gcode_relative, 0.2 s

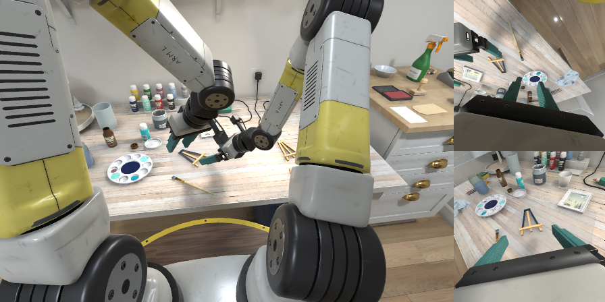R 615 -41 839, 49 61 -62, 78 -63 0, 110. L 479 61 995, 38 40 -83, -53 83 16, 40. Camera -51 -11 1411, 76 -10 -65, -13 -99 0

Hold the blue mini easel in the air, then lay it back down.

T1 G91 G1 X7.7 Y9.3 Z-9.6
